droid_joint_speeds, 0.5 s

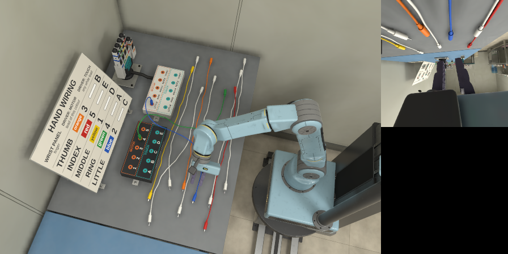R joints -2 16 12 100 30 67 59, 521 232 83, 7 70 -71, -100 1 -10, 20. Torso joints 236. Base. Camera 468 594 1296, 9 -43 -90, -97 -23 1

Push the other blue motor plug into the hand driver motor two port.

[0.04, 0.04, 0.01, 0.19, 0.34, -0.12, -0.07, 0.74, 0.000, 0.000, 0.000, 0.000]
